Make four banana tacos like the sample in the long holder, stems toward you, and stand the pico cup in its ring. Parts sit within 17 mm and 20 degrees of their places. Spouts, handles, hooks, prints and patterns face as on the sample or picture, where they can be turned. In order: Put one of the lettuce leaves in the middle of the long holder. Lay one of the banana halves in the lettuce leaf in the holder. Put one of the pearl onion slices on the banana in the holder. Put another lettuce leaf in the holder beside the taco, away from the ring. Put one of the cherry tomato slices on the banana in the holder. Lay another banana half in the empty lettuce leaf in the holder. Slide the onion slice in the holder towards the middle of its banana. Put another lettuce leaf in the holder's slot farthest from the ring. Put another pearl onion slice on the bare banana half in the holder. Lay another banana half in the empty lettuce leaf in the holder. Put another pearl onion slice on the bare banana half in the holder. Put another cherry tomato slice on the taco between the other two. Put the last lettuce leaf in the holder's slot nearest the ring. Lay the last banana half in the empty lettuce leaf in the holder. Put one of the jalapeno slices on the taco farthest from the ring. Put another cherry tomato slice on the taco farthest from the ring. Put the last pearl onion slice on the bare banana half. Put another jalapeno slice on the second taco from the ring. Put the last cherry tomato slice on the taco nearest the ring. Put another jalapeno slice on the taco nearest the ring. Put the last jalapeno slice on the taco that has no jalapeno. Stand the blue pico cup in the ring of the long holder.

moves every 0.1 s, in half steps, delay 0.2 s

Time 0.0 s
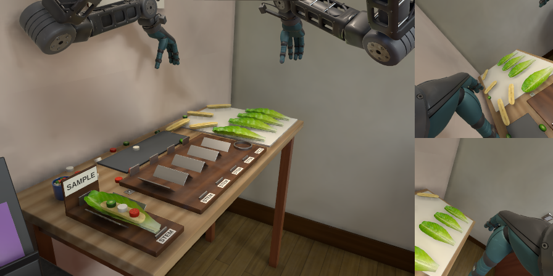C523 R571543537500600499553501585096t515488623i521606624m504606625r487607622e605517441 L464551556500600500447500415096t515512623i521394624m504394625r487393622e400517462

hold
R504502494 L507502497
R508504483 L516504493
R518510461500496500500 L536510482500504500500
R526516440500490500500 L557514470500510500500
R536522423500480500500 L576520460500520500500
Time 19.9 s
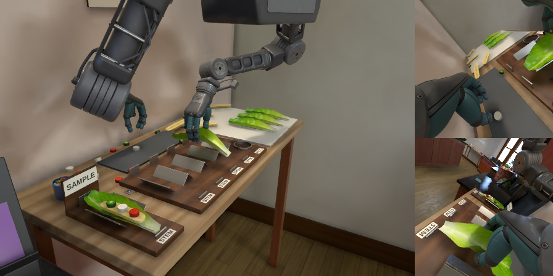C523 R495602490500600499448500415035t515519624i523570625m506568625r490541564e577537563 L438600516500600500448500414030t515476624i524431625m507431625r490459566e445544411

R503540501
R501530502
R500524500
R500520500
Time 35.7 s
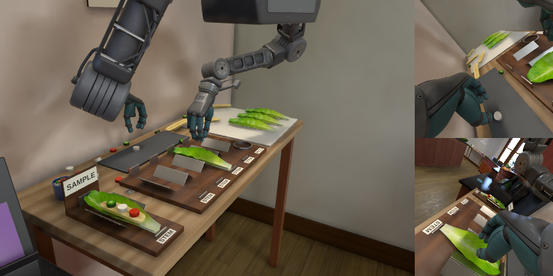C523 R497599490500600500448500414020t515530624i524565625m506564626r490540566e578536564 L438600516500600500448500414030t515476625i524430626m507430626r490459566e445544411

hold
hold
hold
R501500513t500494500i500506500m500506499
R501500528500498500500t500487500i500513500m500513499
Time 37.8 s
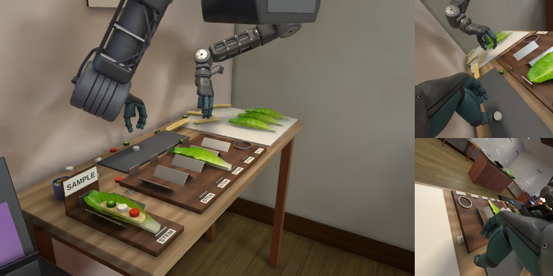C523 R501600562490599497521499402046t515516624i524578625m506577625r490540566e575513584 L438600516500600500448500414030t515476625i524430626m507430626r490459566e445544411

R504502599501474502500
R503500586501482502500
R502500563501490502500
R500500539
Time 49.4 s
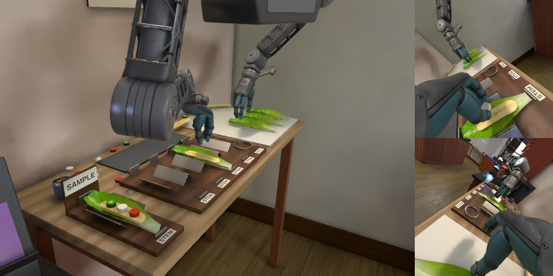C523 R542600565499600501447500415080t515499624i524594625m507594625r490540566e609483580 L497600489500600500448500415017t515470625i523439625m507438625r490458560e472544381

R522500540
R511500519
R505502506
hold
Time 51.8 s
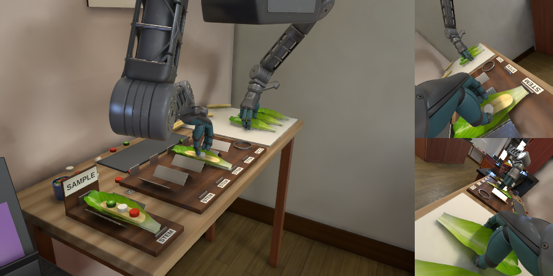C523 R550618578500600500447500415047t514515624i524579626m506575625r490540565e604496580 L496606488500600500448500414030t515476625i524431625m507431626r490459566e471544381

Rr500500497 L423466484500488500500
L406486481500480500500
Rt501506499i500495499m500497499r500501498 L394498479500474500500
L396500478500472500500e479474472
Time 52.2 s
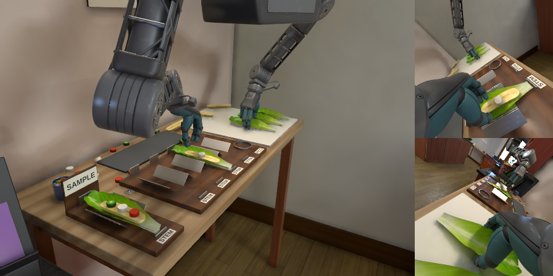C523 R550618578500600500447500415046t515515624i524578626m506573625r490540561e604496580 L482600485500600500455500411030t515476625i524431625m507431626r490460566e464539376

L394502477498470501500
R501504497r500501498 L396502478498470501500
R501500497 L394500479500470500500
R501494497 L396500478500470500500
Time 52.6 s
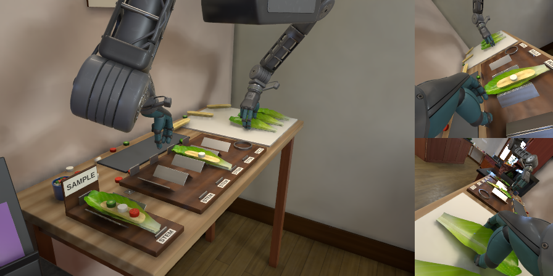C523 R550618578500600500447500415042t515517624i524576625m506572625r490541560e604497580 L461600481500600500474500403030t515476625i524431625m507431626r490460566e459534371

R499482498t500503500i500497500m500497499 L396500478501470502500
R500468500 L397502480501470502500
R501442502t500503500m500497500 L395502481500472500500
R498418496t500504500i500498500 L395500481500472500500e490496502
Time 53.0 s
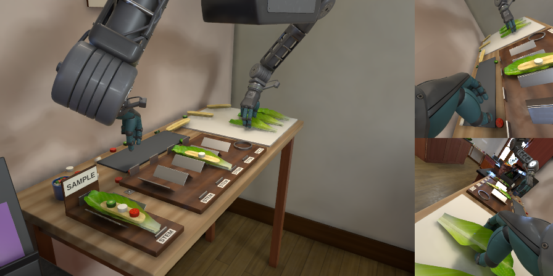C523 R550615578500600500448500415036t515520624i524572625m506570624r490542559e606494580 L439600477500600500496500400030t515476625i524431625m507431626r490460566e455530368

R486408478 L395500481498470501500
R473418455m500498500 L399502479498470501500
R455448428t500502500m500498500r500500501 L404500481501478502500
R446478412t499501500r500500502 L416498483501486502500
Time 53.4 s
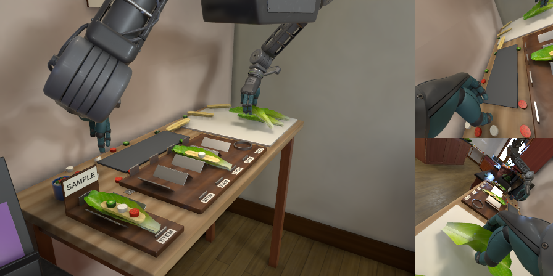C523 R547598573500600501447501415033t516522624i524571625m506569625r490542559e610480580 L417600473501600500517500401030t515476625i524431625m507431626r490460566e453530369

R441496402t499500500r500499503 L438500488500492500500
R441498402 L462500493
R439498402r500499502 L483500497
R439500402m500499500r500500502 L495500498499500503500
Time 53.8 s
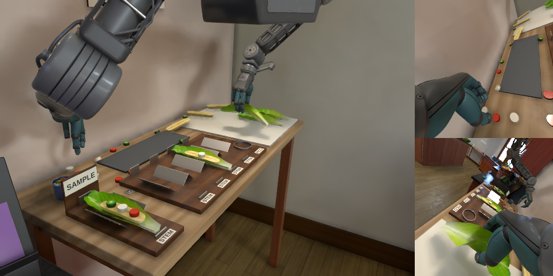C523 R535595554500600501448500415034t515521624i524571625m506569625r490541561e609484580 L404600470501600500524500403030t515476625i524431625m507431626r490460566e449529370

R439500402t500500501r500500502e469562503
R442500403i500500501r500500502e461564502
R442498403
R442500403t500501499
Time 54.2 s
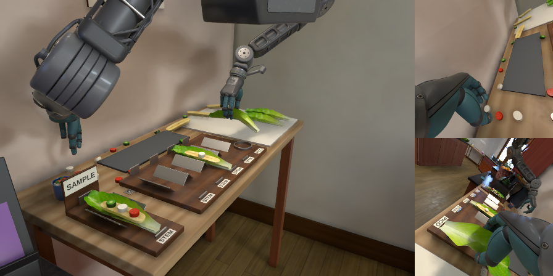C523 R523595534500600500448500415035t515520625i524571625m506569625r490541563e602497581 L403600470500600500524500403030t515476625i524431625m507431626r490460566e449528370

R442500403t500501499
R440500404498500501500r500500501
R440498404
R442500403
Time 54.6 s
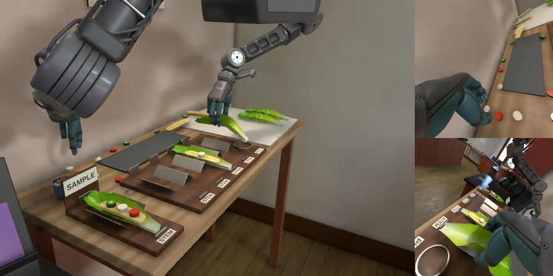C523 R510595514500600500448500415035t515519624i524571626m506569625r490541564e592514578 L403600470500600500524500403030t515476625i524431625m507431626r490460566e449528370

R442500403
R442500403
R440498404
R442498403
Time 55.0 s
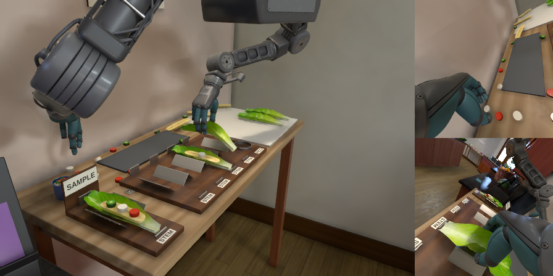C523 R498595494500600500448500415035t515519624i524571626m506569625r490541565e579531568 L403600470500600500524500403030t515476625i524431625m507431626r490460566e449528370

R444500409500498500500
R451500419
R463498442
R478498461
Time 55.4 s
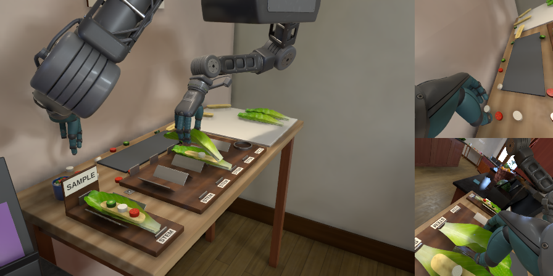C523 R486595475500600500448500414035t515519624i524571626m506569625r490541565e564543556 L403600470500600500524500403030t515476625i524431625m507431626r490460566e449528370

R490500483
hold
hold
hold
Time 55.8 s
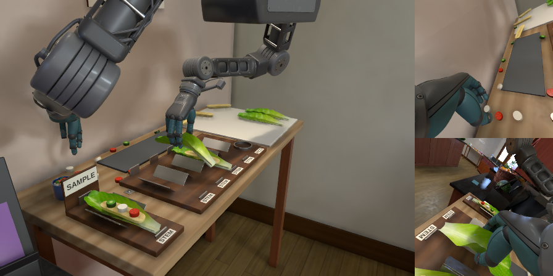C523 R483595470500600500448500414035t515519624i524571626m506569625r490541565e560545551 L403600470500600500524500403030t515476625i524431625m507431626r490460566e449528370

hold
L500514500
L500532500
L502556499
L499572498
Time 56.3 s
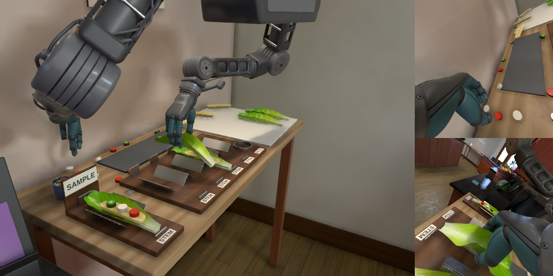C523 R483595470500600500448500414035t515519624i524571626m506569625r490541565e560545552 L403603470500600500524500403030t515476625i524431625m507431626r490460566e449529371

L499570498
L499558498500500500500
L498544501
L500534500
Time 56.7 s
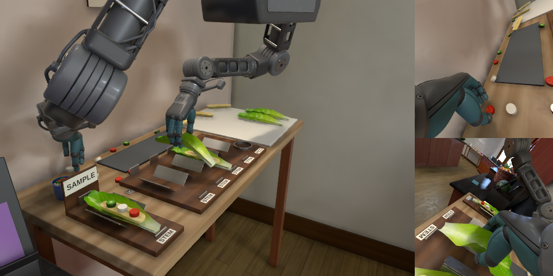C523 R483595470500600500448500414035t515519624i524571626m506569625r490541565e560545552 L403616470500600500524500403030t515476625i524431625m507431626r490460566e450534376

L500518500
hold
hold
R502510499
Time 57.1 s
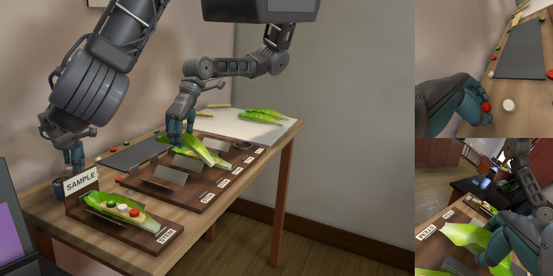C523 R483595470500600500448500414035t515519624i524571626m506569625r490541565e560545552 L402620470500600500524500403031t516477625i524431625m507431625r490460566e451535378

R503520501 Lt498498499m499500500
R504538500
R505552502
R505556502 Lm500499500
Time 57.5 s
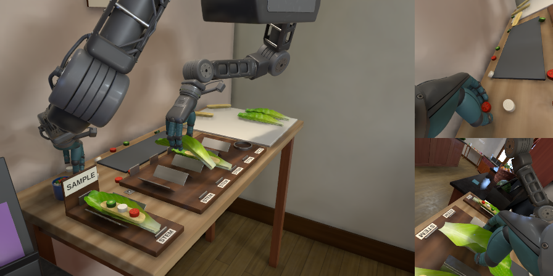C523 R483599470500600500448500414035t515519624i524571626m506569625r490541565e561545551 L402620470500600500524500403030t515476624i524431625m506431625r490460566e451535378

R503550503 L503506497
R503540501 L503500497
R504530498 L503494497t499495500i500504500m500504500
R502524499 L502498499t500496500
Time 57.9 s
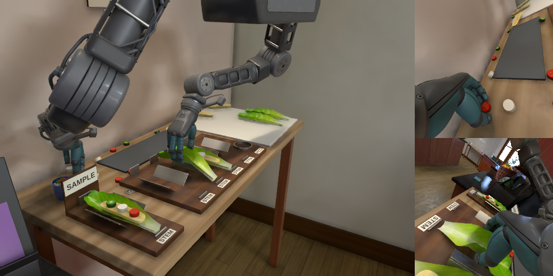C523 R484609471500600500448500414035t515519624i524571626m506569625r490541565e562546550 L403620470500600500524500403030t514475624i523431625m506430625r490460566e451535377

R500518500 L498502501i500505500m500505500
R499512503t500501500m500499500 L498504501t501497500i500505500m500505500
R500506500t500499500i500501500m500501500 L500502500i500504500m500505500
Rt500496500i500504500m500504500 Lt501497500i500505500m500505500
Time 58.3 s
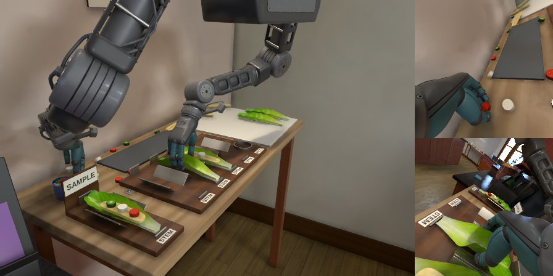C523 R484613471500600500448500414035t515519624i524571626m506569625r490541565e562546549 L403620470500600500524500403020t514471624i524436625m506436625r490460566e451535377

R503500501t500494500i500506500m500506500 Lt500502500i500506500m501500500
Rt500482500i500517500m500519500 Li500506500m500499500
R502500504t500477500i500516500m500518500r500500501 Lt500496499i500502499m500502499
R502498504t500475499 Lt501491499m500504499r500500498
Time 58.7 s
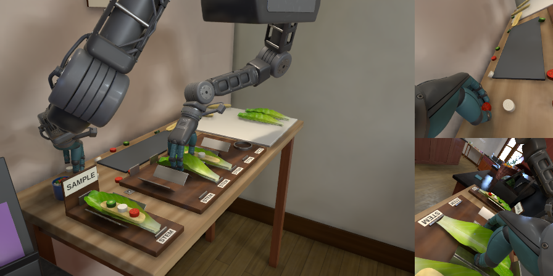C523 R484613471500600500448499414045t515517624i524578626m506577626r490541565e562546549 L402620470500600500524500403019t515473624i524440626m506438625r490460566e451535378

R503500503t500473498i500513499m500512500 Li499500499r500500497
R503502503t500473496i501513499m500511500 L502498499t501493499i499502499
R504502505t500473496i501513499m500511500 L502494499t501495499r500500497
R504500505t500474495i501513499m500510500 L501482502r500500497
